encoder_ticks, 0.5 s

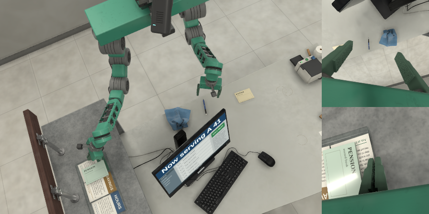R joints 29 -9 59 67 110 118 12, 416 -609 510, 1 -58 -81, -100 -1 -1, 3. L joints -11 -48 93 74 117 158 -87, 366 141 519, 2 -9 -100, -54 -84 7, 104. Torso joints 576. Base. Camera 1012 -277 1963, -43 9 -90, 41 91 -11
2382,1941,2720,2808,3298,3389,2184,3,1919,1499,3106,2890,3383,3841,1061,104,576,0,0,2048

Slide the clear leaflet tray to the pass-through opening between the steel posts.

2466,1761,2759,2981,3334,3380,2110,0,1919,1498,3105,2892,3383,3840,1062,104,576,0,0,2048
